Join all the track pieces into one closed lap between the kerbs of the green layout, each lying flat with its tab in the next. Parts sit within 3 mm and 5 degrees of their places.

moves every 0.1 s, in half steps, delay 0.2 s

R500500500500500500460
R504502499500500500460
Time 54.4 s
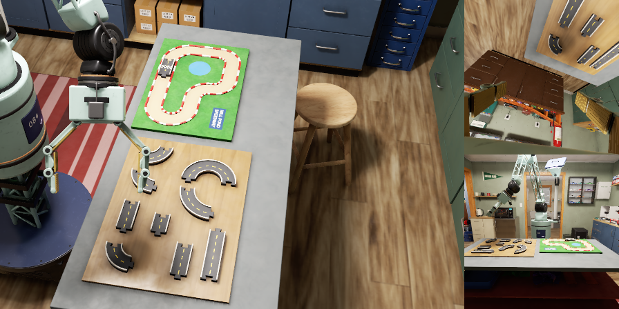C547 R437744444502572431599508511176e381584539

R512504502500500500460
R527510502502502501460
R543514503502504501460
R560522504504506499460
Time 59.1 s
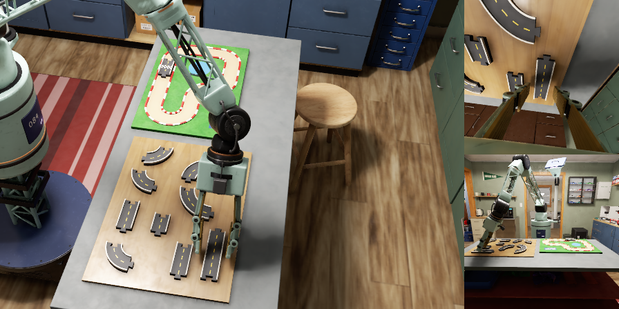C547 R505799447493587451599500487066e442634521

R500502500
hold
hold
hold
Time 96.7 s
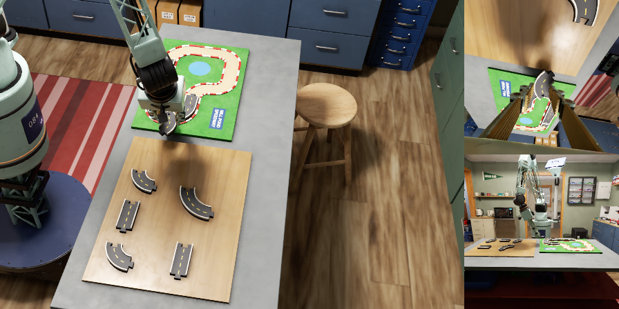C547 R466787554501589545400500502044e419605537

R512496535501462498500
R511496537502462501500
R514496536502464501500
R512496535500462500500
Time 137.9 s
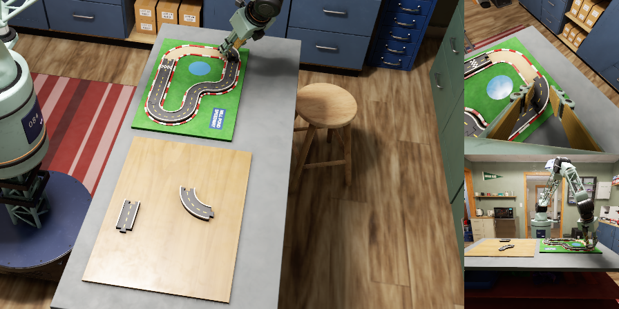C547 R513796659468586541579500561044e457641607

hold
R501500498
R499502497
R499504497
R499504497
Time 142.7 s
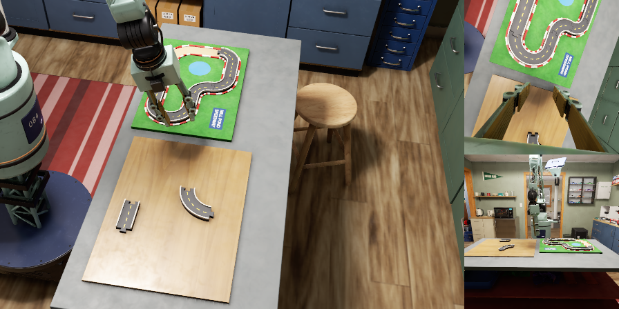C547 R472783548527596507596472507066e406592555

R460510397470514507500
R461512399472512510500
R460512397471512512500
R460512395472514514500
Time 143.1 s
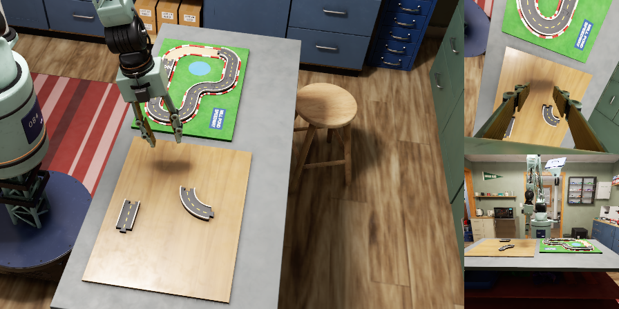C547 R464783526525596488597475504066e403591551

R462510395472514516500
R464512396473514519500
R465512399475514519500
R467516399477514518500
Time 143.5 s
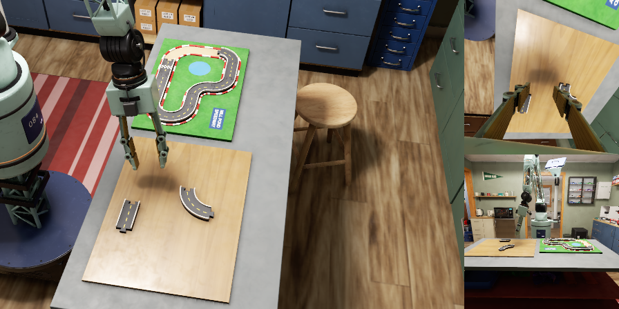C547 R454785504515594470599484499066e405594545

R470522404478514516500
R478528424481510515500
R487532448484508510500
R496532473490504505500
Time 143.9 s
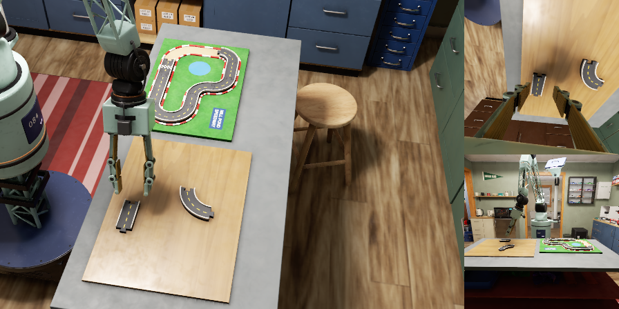C547 R446789484500591458600496491066e412600536

R503526490
R507516498
R504508499
hold
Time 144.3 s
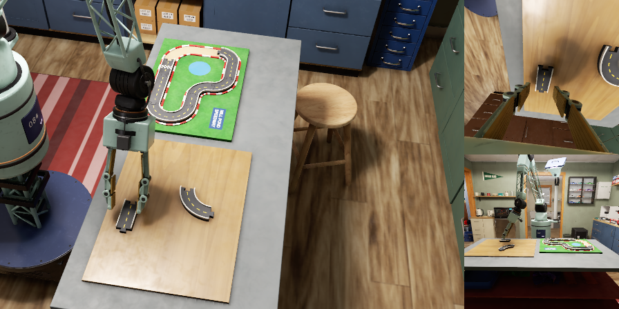C547 R443795477494588452599500488066e419607532

hold
hold
hold
R502510501
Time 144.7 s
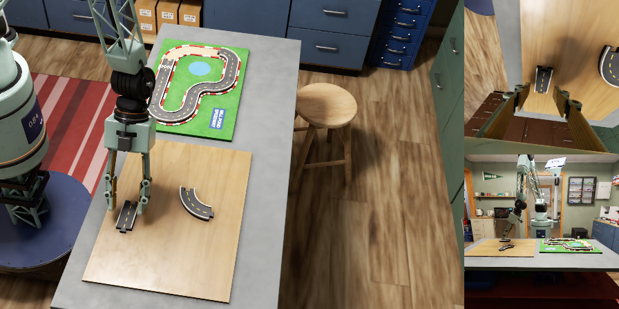C547 R444796476494587452599500488066e420608531

R502518501
R502524501
R499522502500500500469
R500516500
R500510500
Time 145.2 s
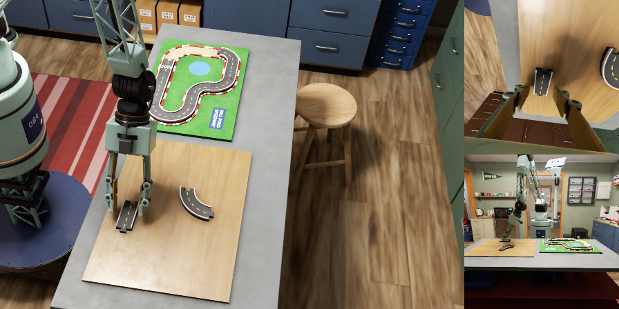C547 R444799477494587452599500488066e423611530

hold
hold
hold
hold
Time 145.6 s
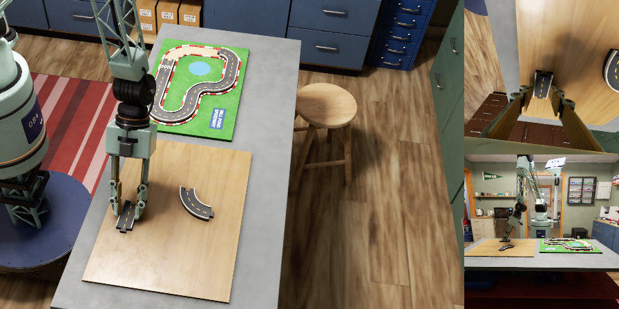C547 R444801477494587451599500488043e425613530

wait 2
R500490500
R501480503
R505470518500504500500
R511464539500510500500
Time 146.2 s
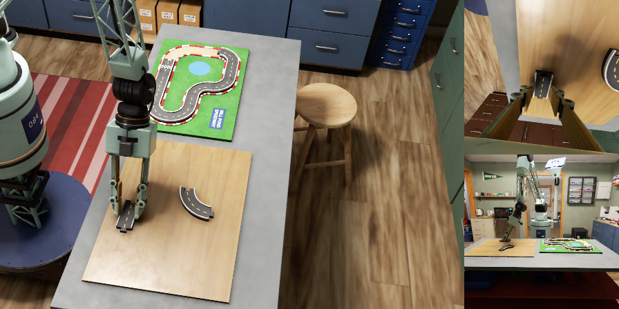C547 R444800477494587452599500488043e424612530

R517466566499516502500
R520472588499522502500
R525480600499526502500
R525482607501526503500
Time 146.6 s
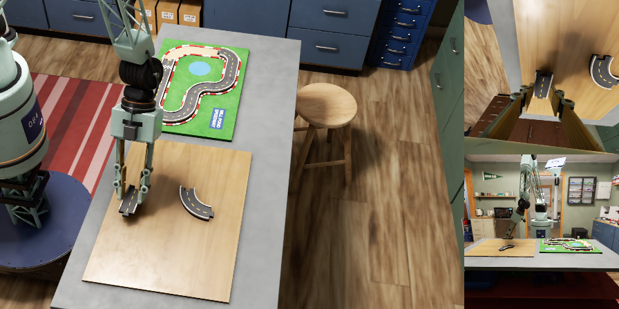C547 R447793487491587452598499480043e422607538

R527486607504526501500
R527488607504526501500
R526490609504526501500
R526492609504526501500
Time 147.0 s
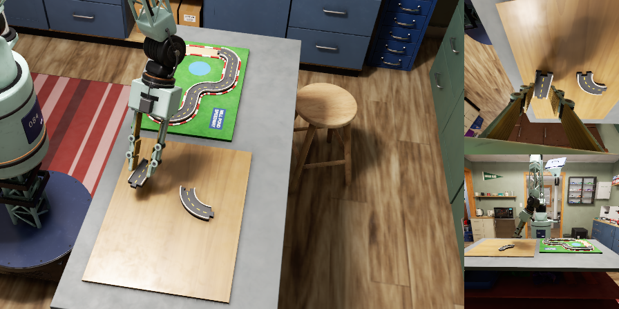C547 R452789509482587454592499462043e425606555

R527492607504526499500
R527494607504528499500
R527494607504528501500
R529496608504528501500
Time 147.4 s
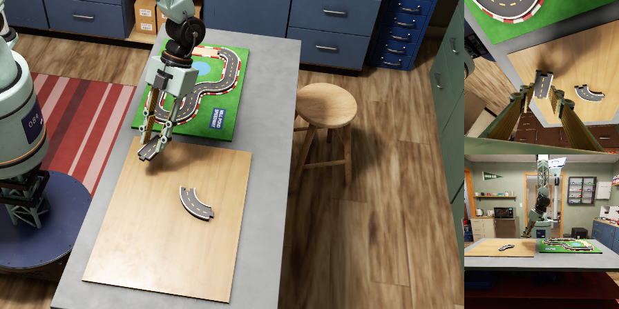C547 R458787531474587458584499446043e429607569

R528496610504526501500
R526496609504526501500
R526496609502528501500
R527498607503528499500
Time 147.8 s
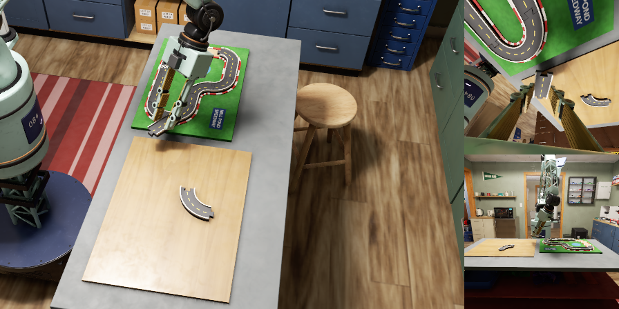C547 R463786554466587464573499431043e433609581

R527500607504528499500
R527500607504528501500
R529498608504528501500
R529500608504528501500
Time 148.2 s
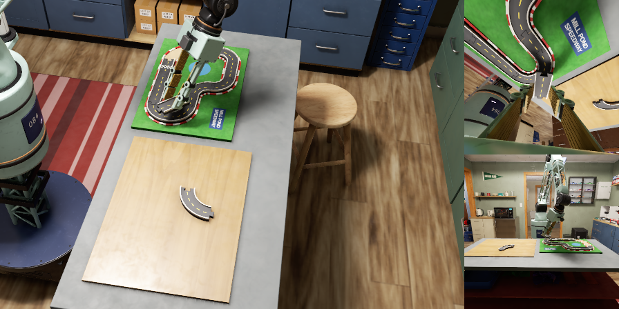C547 R469785577460587470558499418043e436613592

R527502607504526499500
R527502607504526499500
R527502607503528499500
R527504607504528499500
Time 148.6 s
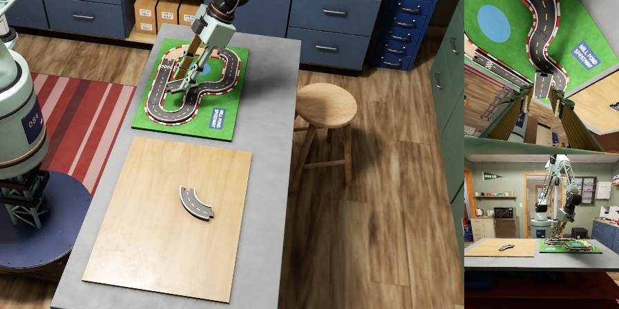C547 R475784600455587478542499409043e440618602

R528504610504528499500
R529506608504528499500
R527506607504528501500
R527508607504528501500
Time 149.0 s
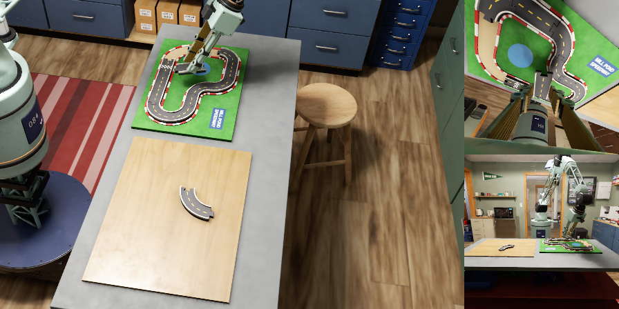C547 R480785622453587487524499403043e443624611

R527510607503528499500
R527512605503528499500
R526516603503528499500
R526522596504526499500
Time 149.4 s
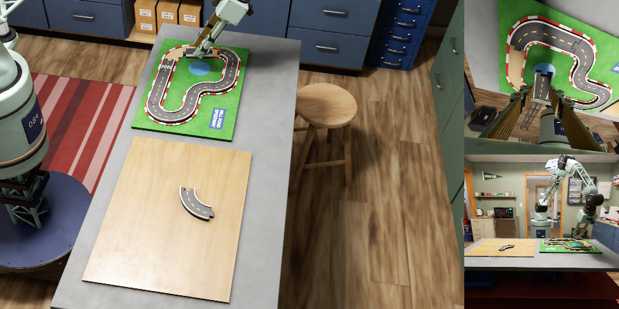C547 R486786645451587496505498400043e446631619

R521530578504520499500
R515536553505516497500
R508534528
R502528507
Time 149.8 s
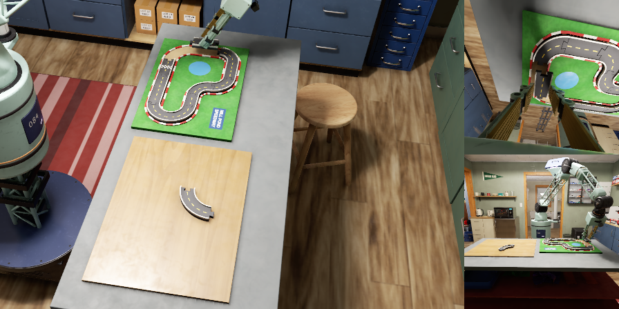C547 R491791664451587503490499400043e449639627

R501518498
R501512498
hold
R500504500
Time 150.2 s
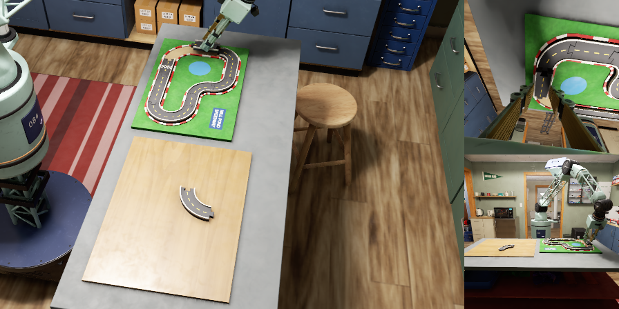C547 R491796666452587507487501401043e451642628

hold
hold
hold
hold
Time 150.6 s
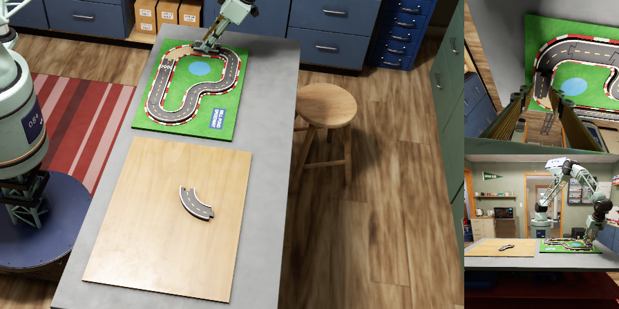C547 R491797666452587507487500401043e452642628

R503502499
R505502497
R505504497
R503506499
R500508500
R499510502
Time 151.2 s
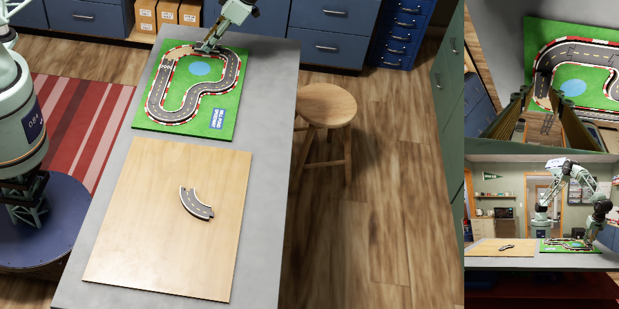C547 R492797665452587507487500401043e452643628

R499510502
R500510500
R500508500
R500506500500500500523
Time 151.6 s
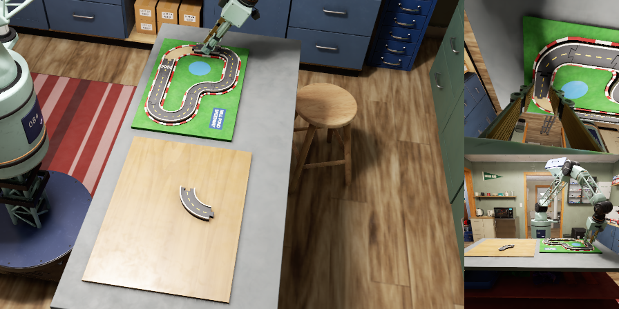C547 R492800666452587506487500401043e453644629

hold
hold
hold
R500500500
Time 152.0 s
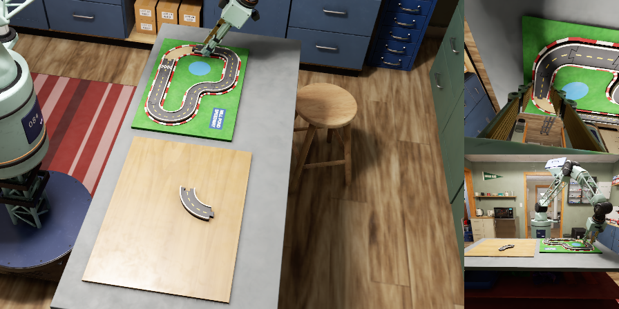C547 R492801665452587506487500401058e453645629

hold
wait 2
R500490500
R499478497500498500500
R499464483497494497500
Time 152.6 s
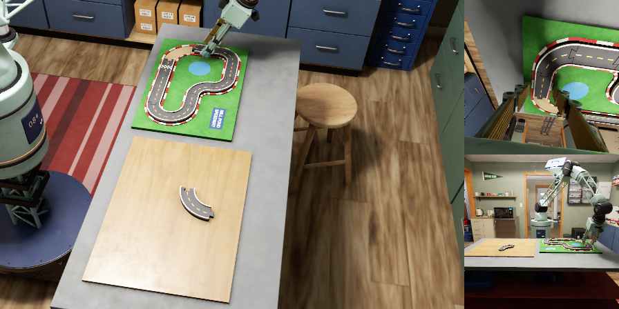C547 R492801665452587506487500401066e453645629

R499460464496486494500
R497462438492476491500
R498470420489470488500
R498478409487466488500
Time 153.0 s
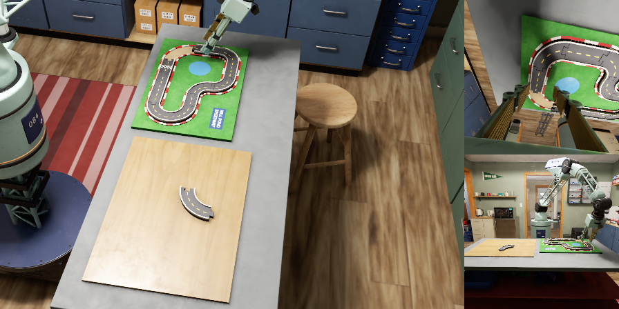C547 R492793660454589502494499400066e450640628

R497480405487462489500
R497484405487460489500
R497486405486460491500
R497488405485460493500
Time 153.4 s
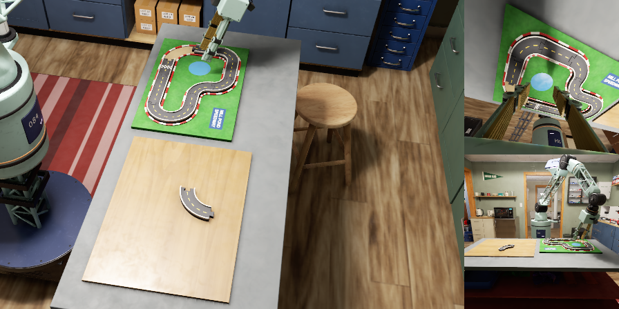C547 R491789641463592486518492402066e444630624

R498490403485460493500
R498490403487460496500
R498490403488460498500
R498492401488460498500
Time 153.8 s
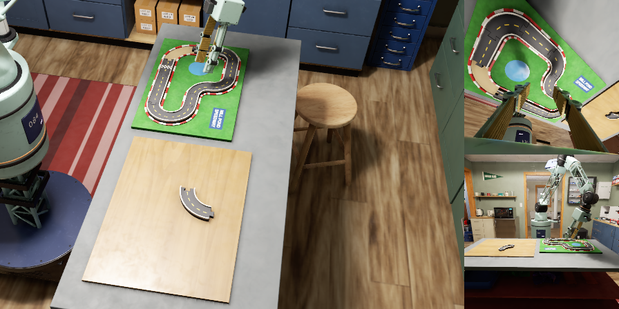C547 R490786621475592471544484412066e438622620

R496492400487460500500
R496494400487460500500
R498496401489460503500
R497496398488458505500
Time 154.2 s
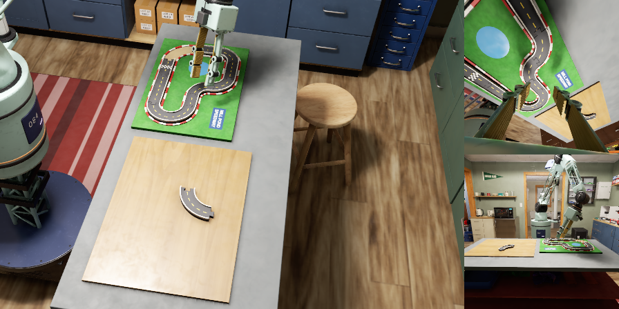C547 R490785600485590459567479428066e434616614

R497496396490460505500
R496496396492460506500
R497496392491460508500
R497498390491460508500
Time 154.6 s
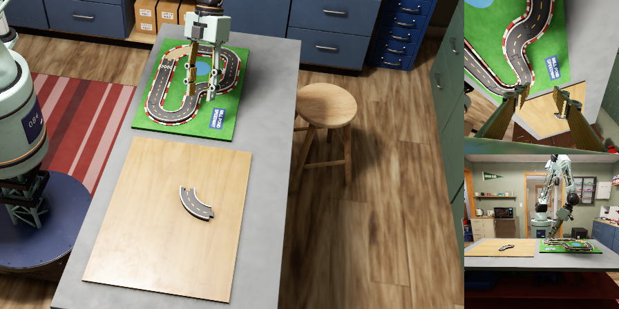C547 R489784579495588452585479452066e431611606

R496500387493462508500
R495500385495462509500
R495502385495462509500
R495502383495464509500
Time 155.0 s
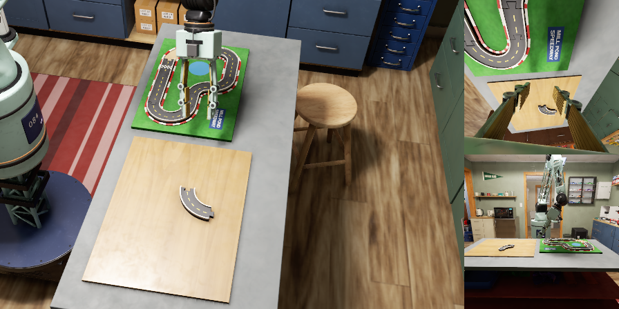C547 R488784556503586449596483478066e429608594

R495504383497464510500
R497506386497466510500
R495506385498466508500
R497508386498466508500
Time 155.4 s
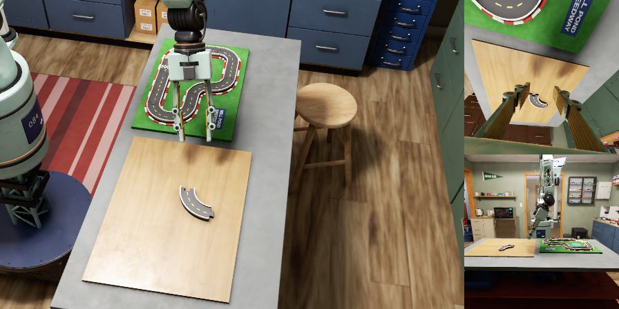C547 R487784532510586450599491505066e427605578

R495512385498468508500
R496518387498470508500
R494522393498470506500
R494530412497476503500
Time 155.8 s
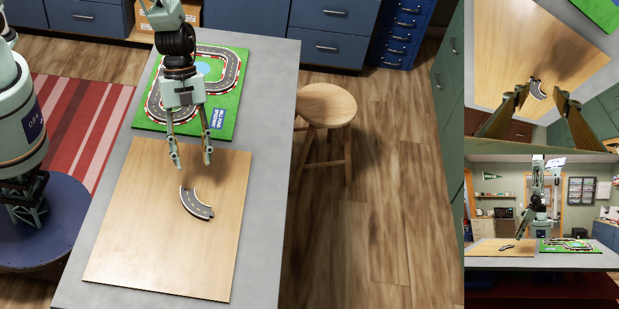C547 R486786508516587453596497528066e425605560

R497536438497482501500
R502534469
R500526487
R501516498498500499500
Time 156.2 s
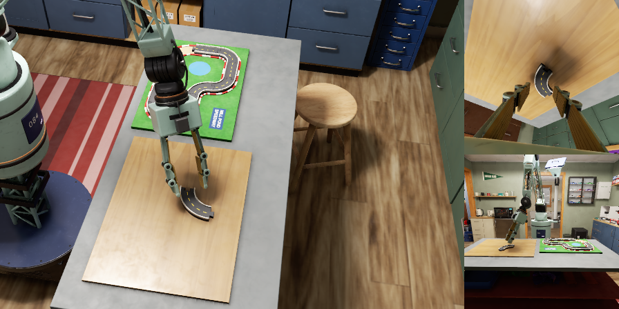C547 R485793492521587456590500543066e426608544

hold
hold
hold
R500502500
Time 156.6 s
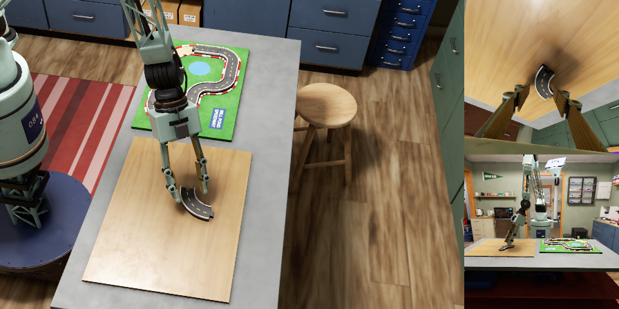C547 R485796491522587456590500543066e428611542

hold
R500502500
R498508499
R498516499
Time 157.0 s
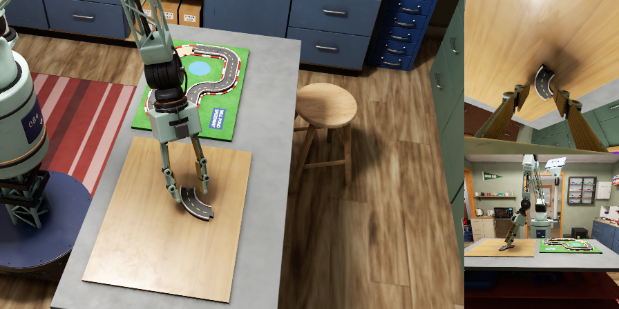C547 R485796491521587456590500543066e429611542

R500524500
R500524500500500500470
R502516501
R500508500
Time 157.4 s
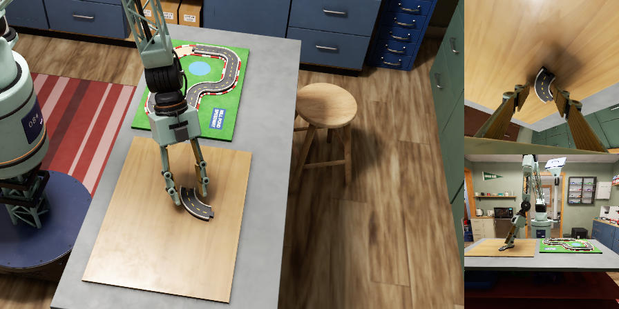C547 R485800491521587456590500543066e431614541

R499504502
hold
hold
hold
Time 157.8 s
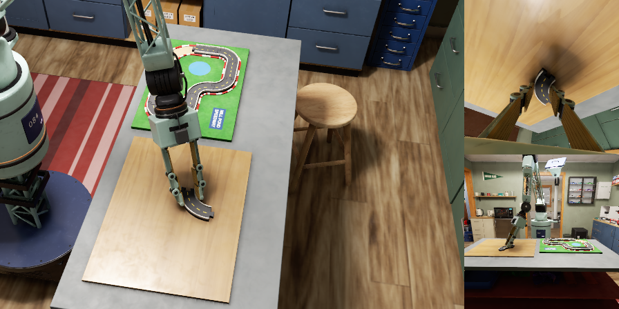C547 R485801491521587455590500543044e432615541

R500502500500500500490
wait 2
R500492500
R499482504500502500500
R498468520500506500500
R497462543500510500500
R494462572499518502500
R491470594499524502500
